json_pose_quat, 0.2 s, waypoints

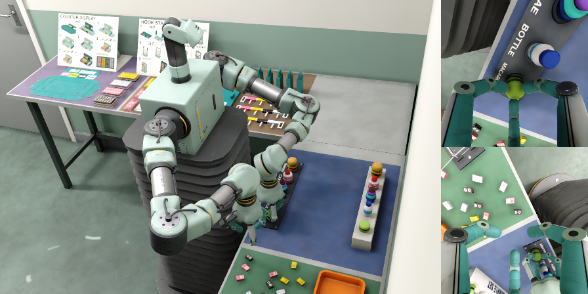R 332 -275 130, 0 0 -100, -50 87 0, 46, tips 0 -32 133, 27 15 133, -27 16 133. L 339 -92 32, 0 0 -100, 50 86 0, 27, tips 0 23 133, 19 -10 132, -17 -11 132. Base. Camera 732 -1162 1262, -36 70 -62, 92 37 -11
{"right": {"position": [0.332, -0.275, 0.130], "rotation": [0.000, -0.258, 0.966, 0.001], "gripper": 0.046, "thumb": [0.000, -0.032, 0.133], "index": [0.027, 0.015, 0.133], "middle": [-0.027, 0.016, 0.133]}, "left": {"position": [0.339, -0.092, 0.032], "rotation": [0.000, -0.261, -0.965, -0.001], "gripper": 0.027, "thumb": [0.000, 0.023, 0.133], "index": [0.019, -0.010, 0.132], "middle": [-0.017, -0.011, 0.132]}, "base": [0.000, 0.000, 0.000]}

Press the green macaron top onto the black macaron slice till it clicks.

{"right": {"position": [0.332, -0.275, 0.129], "thumb": [0.000, -0.031, 0.133]}, "left": {"position": [0.339, -0.092, 0.026], "gripper": 0.012, "thumb": [0.000, 0.000, 0.116], "index": [-0.010, 0.006, 0.103], "middle": [0.011, 0.006, 0.104]}}
